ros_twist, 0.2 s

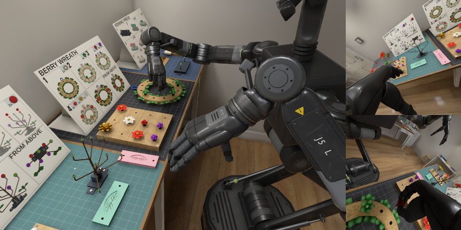R 498 -244 109, 1 0 -100, -25 97 0, 15, tips 15 30 124, 24 60 126, 6 61 125, -10 42 56, -22 42 51. L 401 337 271, 0 0 -100, -100 0 0, 96, tips 15 12 123, 21 -106 124, 4 -106 125, -13 -107 122, -28 -104 102. Base. Camera 480 663 633, -4 -80 -61, -100 4 2

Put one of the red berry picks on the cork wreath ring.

right_twist: {linear: {x: -0.067, y: -0.101, z: -0.071}, angular: {x: 0.01, y: -0.02, z: 0.19}}
right_gripper: {position: 0.000}
right_thumb: {thumb_x: 0.000, thumb_y: 0.000, thumb_z: 0.000}
right_index: {index_x: 0.000, index_y: 0.000, index_z: 0.000}
right_middle: {middle_x: 0.000, middle_y: 0.000, middle_z: 0.000}
right_ring: {ring_x: 0.000, ring_y: 0.000, ring_z: 0.000}
right_little: {little_x: 0.000, little_y: 0.000, little_z: 0.000}
left_twist: {linear: {x: -0.002, y: -0.003, z: 0.001}, angular: {x: 0.00, y: 0.00, z: 0.00}}
left_gripper: {position: 0.096}
left_thumb: {thumb_x: 0.000, thumb_y: 0.000, thumb_z: 0.000}
left_index: {index_x: 0.000, index_y: 0.000, index_z: 0.000}
left_middle: {middle_x: 0.000, middle_y: 0.000, middle_z: 0.000}
left_ring: {ring_x: 0.000, ring_y: 0.000, ring_z: 0.000}
left_little: {little_x: 0.000, little_y: 0.000, little_z: 0.000}
cmd_vel: {linear: {x: 0.000, y: 0.000}, angular: {z: 0.00}}
